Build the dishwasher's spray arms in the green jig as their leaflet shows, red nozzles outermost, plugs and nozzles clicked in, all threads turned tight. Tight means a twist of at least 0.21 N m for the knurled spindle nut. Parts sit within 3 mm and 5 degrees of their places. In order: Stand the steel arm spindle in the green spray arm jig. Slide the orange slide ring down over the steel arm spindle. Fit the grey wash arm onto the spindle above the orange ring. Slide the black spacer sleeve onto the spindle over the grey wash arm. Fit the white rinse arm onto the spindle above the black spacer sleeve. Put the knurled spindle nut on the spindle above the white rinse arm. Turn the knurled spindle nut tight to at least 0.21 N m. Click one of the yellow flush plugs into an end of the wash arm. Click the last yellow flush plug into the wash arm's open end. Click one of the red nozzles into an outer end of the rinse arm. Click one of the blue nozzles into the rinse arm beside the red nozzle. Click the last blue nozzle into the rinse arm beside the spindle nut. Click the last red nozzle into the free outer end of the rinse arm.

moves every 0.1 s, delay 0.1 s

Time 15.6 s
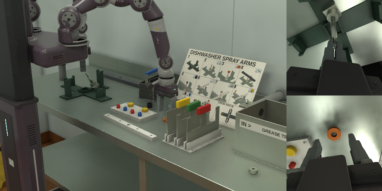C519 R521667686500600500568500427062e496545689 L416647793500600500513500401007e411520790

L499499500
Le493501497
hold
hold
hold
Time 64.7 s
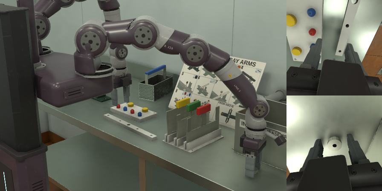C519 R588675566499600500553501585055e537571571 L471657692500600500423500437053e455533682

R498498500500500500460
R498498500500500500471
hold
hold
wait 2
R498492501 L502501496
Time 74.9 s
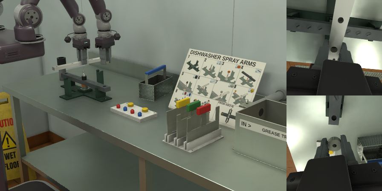C519 R451628757500600500553500585029e419511740 L416637794500600500564500423026e376523789

L500508500500494500500
L499506500
hold
hold
hold
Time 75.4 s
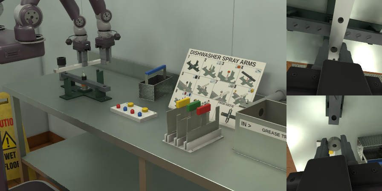C519 R451628757500600500553500585029e419511740 L416640794500600500568500426026e377525789

L500506502
L500514503501499499500
L499514503
L499511501
L499508500
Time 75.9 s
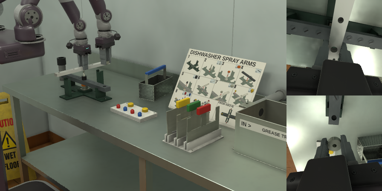C519 R451628757500600500553500585029e419511740 L417644794500600501568500427026e378529789

L498507500
L498507500
L499508500
L499508500
L499507500
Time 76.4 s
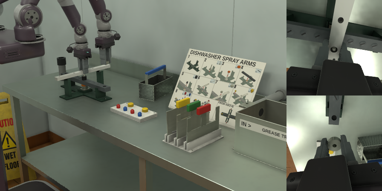C519 R451628757500600500553500585029e419511740 L417650794500600501568500427026e380533789

L499506500
L499505501
hold
L498500500
hold
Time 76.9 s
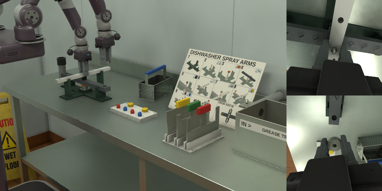C519 R451628757500600500553500585029e419511740 L417653794500600500568500427026e381536790

hold
L499500500500500500512
hold
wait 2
R497499502500499500500 L499497500
R491500508500491500500 L498485501
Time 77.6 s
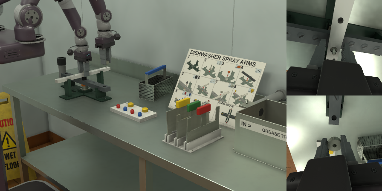C519 R451628757500600500553500585029e419511740 L417653794500600500568500427038e381536790

R483502516500482500500 L496473503
R475504526500473499500 L488469513
R469506532500466499500 L478471524
R466506535501463500500 L469481534
R466506535501463501500 L464492540
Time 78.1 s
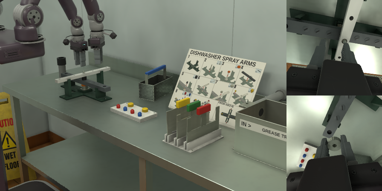C519 R439630770501600499509501600029e414512748 L410640802501600500568500427038e375524793

R467507535501463501500 L462498541
R467507535501463501500 L462499541
R468506532501465500500 L461499540
R471505529501468500500 L460498540
R476504523501474501500 L459498539
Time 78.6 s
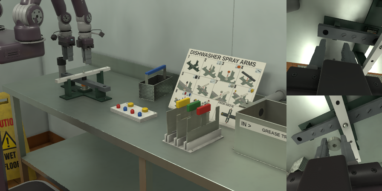C519 R424634787501600499449501586029e404516760 L392639822501600500568499427038e365518809

R484503516501482501500 L459499538
R492501507501491501500 L458501536
R498499502 L457502535
R500499500500500500500 L457503532
L459503527
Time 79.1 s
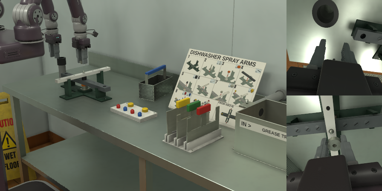C519 R416636795500600500427500568029e400518765 L369639842501600499568499427038e351516825

R499499499 L467503520
L477502512
L488501505
L496500501
hold
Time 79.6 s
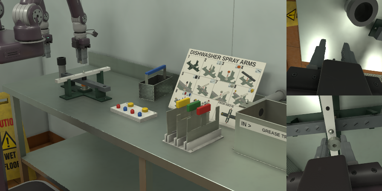C519 R416636795500600500427500568029e400518765 L354641852501600500568499427038e342517833

hold
hold
hold
R500499498 L500499499
hold
hold
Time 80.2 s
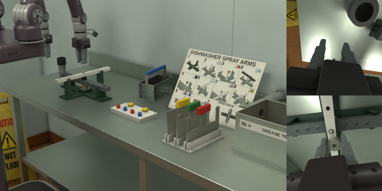C519 R416636795500600500427500568029e400518765 L354641852500600500568500427038e342517833

hold
R502507496
R503515493
R502517493
R501515496
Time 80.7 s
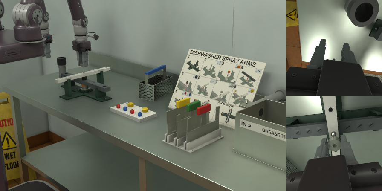C519 R417640793500600500427500568029e402521766 L354641852500600500568500427038e342517833

R500511498 L500499498
R500507499
R500505498
R500504498
R500504498
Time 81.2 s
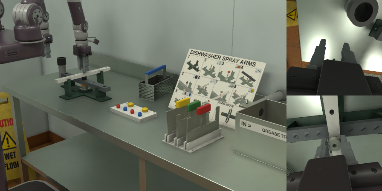C519 R418645793500600500427500568029e403525768 L354641852500600500568500427038e342517833

R500506498
hold
hold
R500500498500525500500
R500500499500550500500
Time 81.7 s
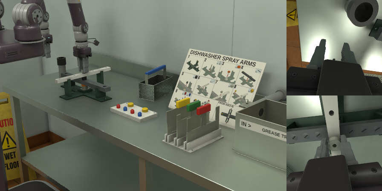C519 R417647793500600500430500572029e404526768 L354641852500600500568500427038e342517833

R500500499500557500500
R500500499500558500500
R500500498500559500500
R500500498500558500500
R501500498500558500500
